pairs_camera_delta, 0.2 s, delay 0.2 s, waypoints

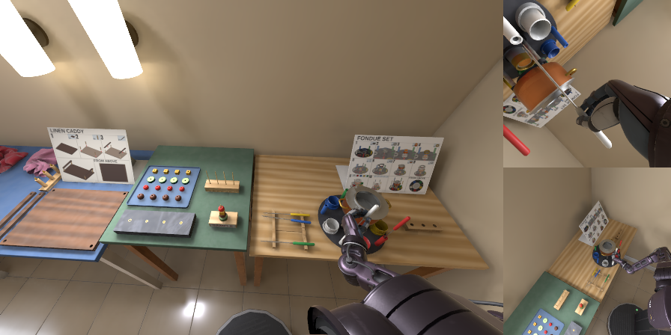R 385 170 628, 88 -36 31, -46 -52 72, 8, tips 13 28 105, 18 50 106, 3 48 106, -10 45 103, -23 45 92. Base. Head -17 47. Camera 822, 0 -68 -73

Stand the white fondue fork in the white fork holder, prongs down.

position x=-2 y=+7 z=+8 rotation rx=-1.8 ry=+0.3 rz=-0.2 grip=-8 thumb thumb_x=-1 thumb_y=+8 thumb_z=-3 index index_x=+0 index_y=-5 index_z=-1 middle middle_x=+0 middle_y=-2 middle_z=-1 ring ring_x=+0 ring_y=-1 ring_z=+0 little little_x=+0 little_y=+1 little_z=+0 | base forward=+0 left=+0 turn_left=+0.0
